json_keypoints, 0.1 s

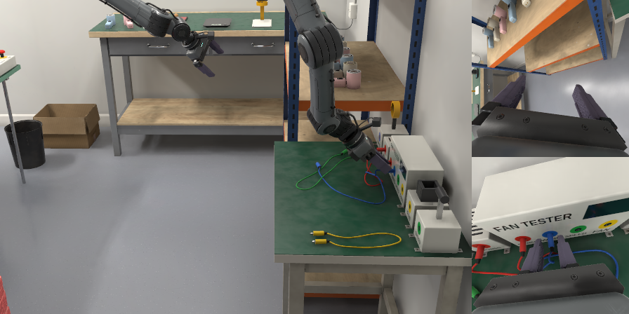R 343 -458 62, 56 -47 -68, -64 -77 0, 30. L 212 270 258, 71 0 -71, -66 -35 -66, 94. Base. Camera -935 -1465 833, 53 74 -42, 81 -59 -2
{"right": {"points": [275.1, -401.6, 142.9, 358.7, -439.0, 61.5, 326.8, -477.4, 61.7]}, "left": {"points": [127.6, 269.5, 342.5, 174.7, 249.4, 219.9, 250.1, 289.8, 295.2]}, "base": [0.0, 0.0, 0.000]}

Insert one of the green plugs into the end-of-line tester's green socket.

{"right": {"points": [261.5, -385.9, 161.6, 346.3, -420.3, 80.0, 315.8, -459.8, 80.2]}, "left": {"points": [127.5, 269.2, 342.5, 174.5, 249.2, 219.9, 250.0, 289.6, 295.2]}}
